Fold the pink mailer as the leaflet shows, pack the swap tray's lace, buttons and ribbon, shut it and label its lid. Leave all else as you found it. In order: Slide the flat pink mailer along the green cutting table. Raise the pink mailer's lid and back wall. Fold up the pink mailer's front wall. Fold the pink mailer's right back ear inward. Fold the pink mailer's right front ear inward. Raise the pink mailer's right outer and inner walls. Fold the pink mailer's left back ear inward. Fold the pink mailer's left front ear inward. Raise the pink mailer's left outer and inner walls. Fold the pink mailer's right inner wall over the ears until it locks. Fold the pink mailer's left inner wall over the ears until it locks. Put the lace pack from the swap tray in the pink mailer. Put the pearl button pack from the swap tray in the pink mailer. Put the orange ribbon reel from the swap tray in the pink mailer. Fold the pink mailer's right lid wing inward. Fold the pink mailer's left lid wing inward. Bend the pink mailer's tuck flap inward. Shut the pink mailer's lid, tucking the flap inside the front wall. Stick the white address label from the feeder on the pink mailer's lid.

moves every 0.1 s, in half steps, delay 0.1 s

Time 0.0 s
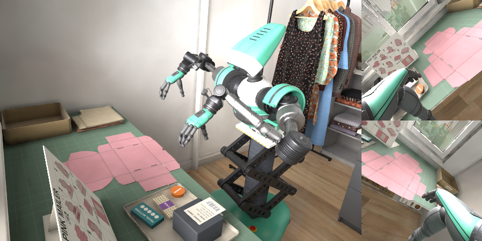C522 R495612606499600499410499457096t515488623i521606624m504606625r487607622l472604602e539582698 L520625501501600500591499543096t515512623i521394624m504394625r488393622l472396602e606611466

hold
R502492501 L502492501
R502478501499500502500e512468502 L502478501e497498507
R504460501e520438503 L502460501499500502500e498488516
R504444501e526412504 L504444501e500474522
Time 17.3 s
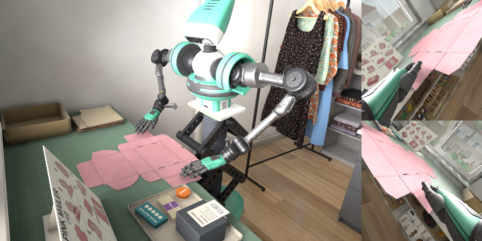C522 R462669607488597481448478417028t555604574i527641601m505652603r482645597l460623585e469580707 L533671501477597497596523513028t555396574i527357597m504347604r482355598l460379588e613561495

Ri500503496
Ri500505494 Lm500497497
R501502501 L500502500
Lm500498497
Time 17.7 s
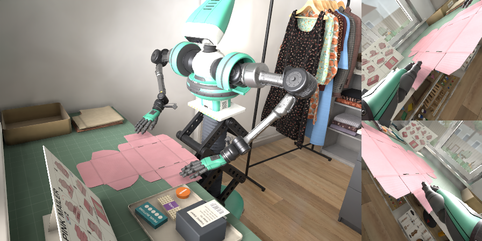C522 R462670607488597481449478417028t555604574i526640601m505653602r482645597l460623585e469580707 L533671501478597497596523513029t555396574i527357597m504347603r482355598l460379588e613561495

hold
Ri500499500 Lm500501500
Ri501503496
R499502501 L500504500
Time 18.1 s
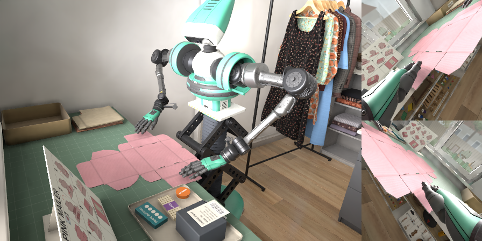C522 R462670608488597481449478417028t555604574i526639603m505653602r482645597l460623585e469580707 L532672501478597497596523513029t555396574i527357597m504347602r482355598l460379588e613561495

R497520503 L497522503
R496540507 L497540506
R500550508i500499500 L500548506
R503544511i500503496 L506544505
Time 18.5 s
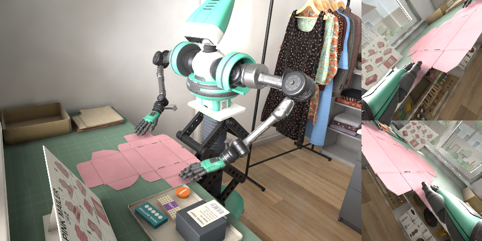C522 R462675609488598481448478417029t555604574i527641600m505653602r482645597l460623585e474587708 L532677502478597497596523513029t555396574i527357597m504346601r482355598l460379588e611567494

R501532514 L505532510m501500501
R494524522m500497503 L498522514
R485516529i501496504m500496505 L490516523i501503504
R481514536i500497503r499496505 L486514530i502504505m503505506
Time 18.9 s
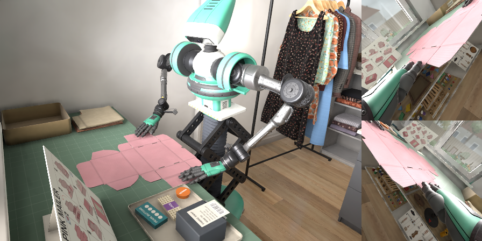C522 R461678610486597478450474418034t555604574i527646594m505658596r483648594l460623585e477587709 L532680503473596496595527514034t555396574i525352591m502341595r480351592l460379587e611570493

R479512541i500496504r499495505 L485512535i503505506m503505507r503505506l500498497
R479512541i499495504m499495507r498495506 L486512533i504505507m504506508r504506507l500498497
R483512533i499495505m499494508r498494506 L490512526i504505507m504509512r504506508l500498496
R489510525i499495504m498493509r498495506 L495514517i504507508m504508510r504507508
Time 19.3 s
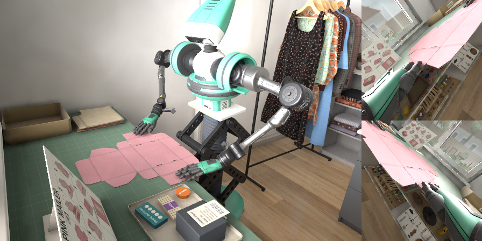C522 R458678615485596478450473418034t555604574i528647593m505658596r483648593l460623585e471580708 L528680509473596495595528515034t555396574i526353592m503341595r481352593l461379587e610573493

R492508517i499496502m498492510r497494507 L499512513i503508509m504509511r504508509l500500499
R495504512i499496503m498491511 L502510507i503508509m504509510r504508509l500501500
R495490506i499495505m498491511r497494507e450460469 L502496504i503507508m505510510r504507508
R492474503i499495506m498490511r497493508e434440454 L499482504i504507507m505508509r504507507l499497496
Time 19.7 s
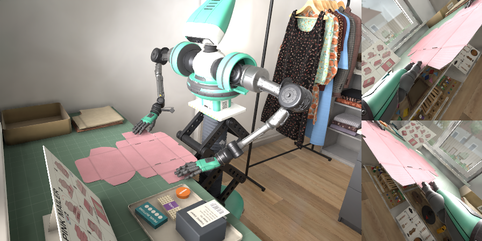C522 R457678617485596478450474417032t555604574i527644593m505657598r483647595l460623585e465575705 L526679510472596495595529515030t555396574i526356596m503345601r482355597l461381590e610573493

R492460500i500496505m498491510r498494507e432424444 L499468501m504508508
R493456502i500499503m499492507r500498502e447422445 L501462501i501503503m503505504
R499468501i500501501m500498501r502503497e471448463 L504470498i498496497m502503501r498497497
R501486501m501505495r502504495e488478484 Li497495495m499496495r497495495
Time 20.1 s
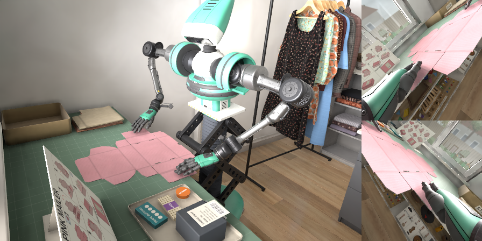C522 R456670617488597480449477417025t555604574i526640599m503646609r481641602l460623585e455562696 L526672511476597496596524514021t555396574i530362603m508357613r486361603l461380588e611566494

Ri500502498m501506494e497500495 Li498496495m497492492
Ri500502498m501505495 Li499498497m497492492r499497497
Lm498494493
R497496500501500499500 L501500514500508500500i500497497m499496495
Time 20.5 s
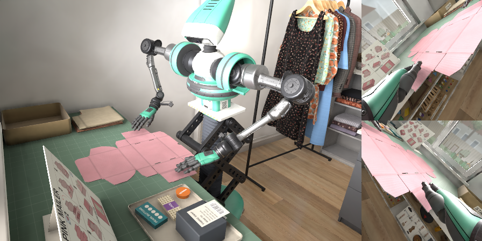C522 R456670617488597481449477417029t555604574i526643597m504653603r482644598l460623585e454562695 L526672511478597497596523513026t555396574i527359600m505351607r483356598l461379588e611566494

R490486499505500497500 L502502542500522503500m500496496
R484478497507500495500 L503502565500532503500i500497496
R483474495507500495500 L502502572500536503500i500498497m500497496
R483476495507500495500 L501502571500538503500i500500499m500498497
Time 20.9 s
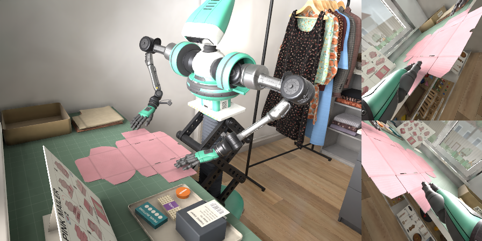C522 R454667617490598484448481417030t555604574i526643597m505653602r482644597l460623585e452555691 L527672520476597500597524498029t555396574i527356597m504347603r483355597l461379588e611567493

R483476495510500495500 L501504571500538503500m500499499
R481476494510500495500 L498506574501536501500i500501501
R480476490510500495500 L494506578503536500500
R475478489510500495500e494454459 L491508578503538500500m500499499
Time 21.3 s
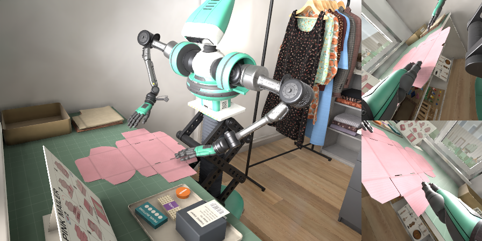C522 R451662616494599490448488416030t555604574i526643597m505653602r482644597l460623585e451546684 L527673534475597507593526474029t555396574i527357597m504346602r483355597l461379588e610572493

R475478489510500495500e495454458 L491508578500538500500m500499498
R481482491507500495500e498464466 L493506561500528500500
Re501480484 L496500534500516500500
R499498499 L498500509m500499498
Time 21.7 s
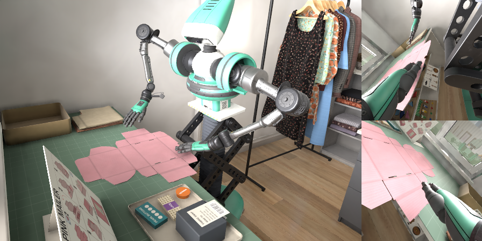C522 R447658614497600495447494415030t555604574i526643597m505653602r482644597l460623585e450539679 L526674547477597512586526455029t555396574i527357597m504347603r483355597l461379588e608579492

L499500501m500499498
Lm500498497
hold
Lm500497496
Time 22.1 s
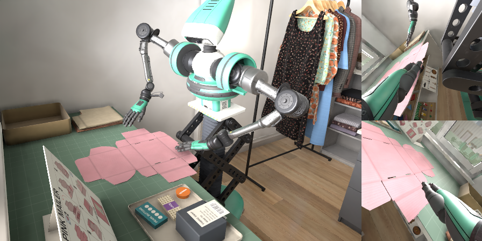C522 R447658614497600495447494415030t555604574i526643597m505653602r482644597l460623585e450538678 L525674549477597512584526453028t555396574i527357597m504349606r483355597l461379588e608579492

R497498500
R491498498500502503500e502506510
R481496491499504507500e502514518
R471492487498504511500e506522527
R461490487498506517500e506526532
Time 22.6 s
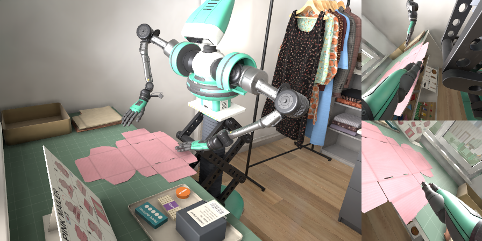C522 R443657612493600495446492416030t555604574i526643597m505653602r482644597l460623585e450541681 L525674548477597512584526453028t555396574i527357597m504349606r483355597l461379588e608579492

R454488485498508520500e509536541
R447486487500510521500e514546547
R441484490503512521500e518554554
R439484496507514519500e521566554
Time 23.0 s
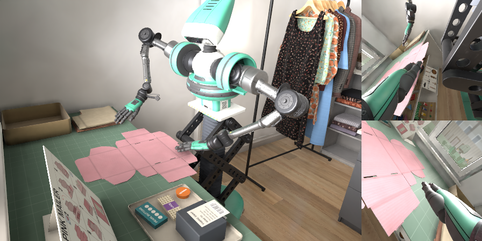C522 R432655610479598496442484420030t555604574i526643597m505653602r482644597l460623585e453549690 L525674549477597512584526453028t555396574i527357597m504349606r483355597l461379588e608579492

R439484502509514516500e527572554
R445488507512514511500e530578554
R452490511513512506500e534584546
R463494515516510501500e537590539
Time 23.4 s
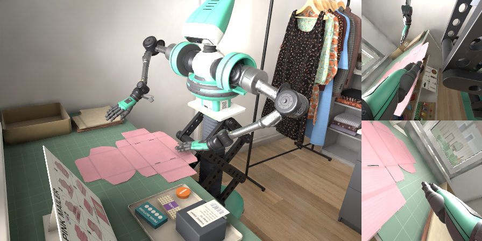C522 R421652612472596506436485425030t555604574i526643597m505653602r482644597l460623585e459564700 L525674549477597512584526453028t555396574i527357597m504349606r483355597l461379588e608579492

R473496516515504495500e539594532
R485502514515500486500e542596525
R495502509510494482500e543596515
R504504504507488480500e543594506
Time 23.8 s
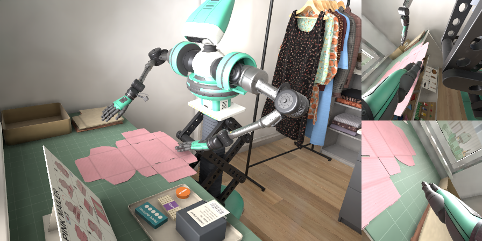C522 R417652615479597515434498425030t555604574i526643597m505653602r482644597l460623585e467583705 L525674548477597512584526453028t555396574i527357597m504349606r483355597l461379588e608579492

R513502498503482479500e543588501
R518500492497478479500e539580492
R521498486493476481500e539576487
R520496483491476484500e534568483
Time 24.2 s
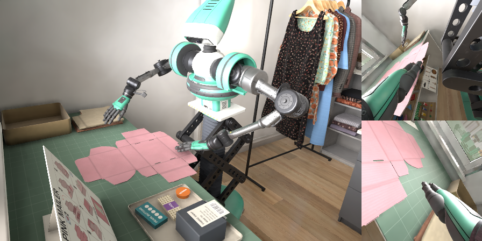C522 R421652614492599513446506416030t555604574i526643597m505653602r482644597l460623585e475599704 L525674548477597512584526453028t555396574i527357597m504349606r483355597l461379588e608579492

R520494483488476486500e530558481
R518492483487478488500e526550483
R516492485488480492500e523540483
R512492487490484493500e516530485
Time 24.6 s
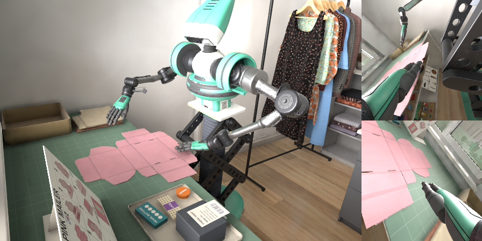C522 R425651610499600504460503409030t555604574i526643597m505653602r482644597l460623585e480610700 L525674549477597512584526453028t555396574i527357597m504349606r483355597l461379588e608579492

R508494491493490496500e511518491
R504498496496496499500e505510494
Re501504499
hold
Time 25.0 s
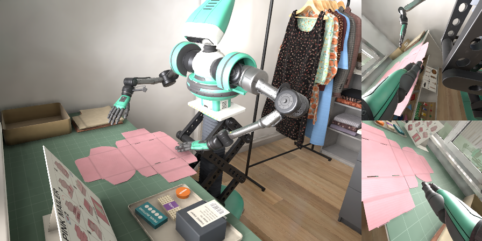C522 R426650609500600500464500407030t555604574i526643597m505653602r482644597l460623585e482612699 L525674549477597512584526453028t555396574i527357597m504349606r483355597l461379588e608579492

hold
hold
R478514488493486499500
R458532475484474499500
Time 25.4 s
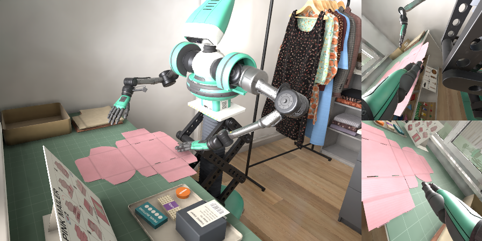C522 R425651608500600499467499406030t555604574i526643597m505653602r482644597l460623585e481612698 L525674549477597512584526453028t555396574i527357597m504349606r483355597l461379588e608579492

R442540466479466500500
R443542465479466500500
R443542465477466501500
R444542466477468501500
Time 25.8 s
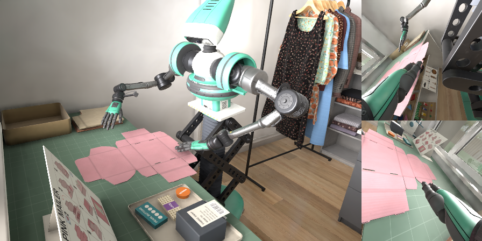C522 R414659601502599485490485402030t555604574i526643597m505653602r482644597l460623585e473617689 L525674548477597512584526453028t555396574i527357597m504349606r483355597l461379588e608579492

R444540466479468503500
R444540466480466501500
R444542466480466501500
R444540466480468501500
